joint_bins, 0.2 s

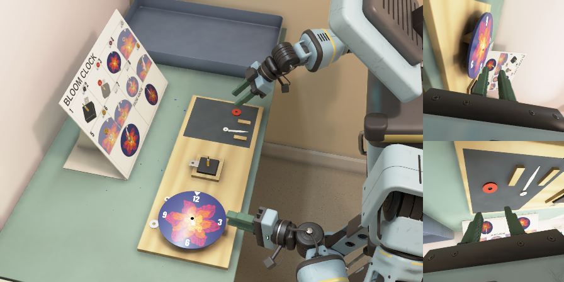R joints 19 60 -23 118 -137 49 19, 465 -325 881, 62 25 -74, -36 93 1, 43. L joints 20 46 -63 128 -55 -57 -2, 387 150 903, 96 -20 -18, 19 0 98, 19. Torso joints 487. Base. Camera 301 901 2031, 13 -66 -74, -97 -23 3

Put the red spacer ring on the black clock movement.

127 126 126 124 126 124 126 99 120 116 126 117 119 113 124 44 128 128 128 128
